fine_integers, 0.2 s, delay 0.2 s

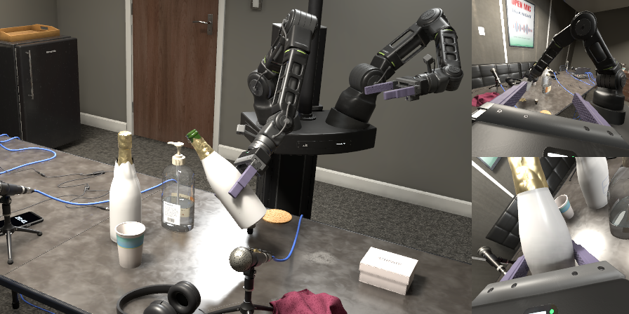R 585 -477 185, 41 -69 -59, -88 -15 -44, 84. L 386 57 405, 1 -99 -17, -99 1 -11, 110. Camera 1956 -882 811, -90 28 -34, 28 96 5
58495,-47722,18498,18305,-19010,12976,8441,38630,5687,40540,12746,-14191,12058,11000

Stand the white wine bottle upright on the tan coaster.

51700,-40319,20625,18220,-15632,13756,7449,38592,5762,40537,12765,-14203,12078,11000
